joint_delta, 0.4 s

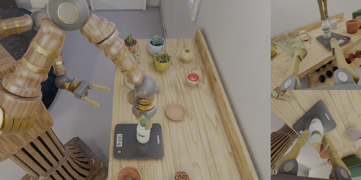R joints 138 2 -36 114 -140 35 124, 378 -433 1030, 0 0 -100, -13 -99 0, 41. L joints 86 -2 44 107 -46 58 -43, 359 -187 979, 37 -92 -9, -93 -38 0, 84. Torso joints 481. Camera 74 -686 1710, 45 44 -78, 70 -72 0

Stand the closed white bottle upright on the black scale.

R574455476562477531504526 L499500500500500501499500
